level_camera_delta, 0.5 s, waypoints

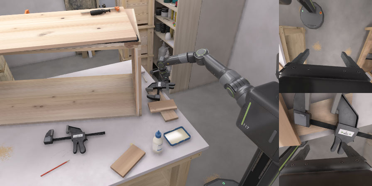R 189 984 1357, 19 98 3, -21 2 98, 110. L 532 713 326, 0 100 0, 39 0 -92, 110. Camera 1998, -1 62 79, 100 2 0

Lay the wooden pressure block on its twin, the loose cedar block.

R496485324503502493500 L500500501500500500500
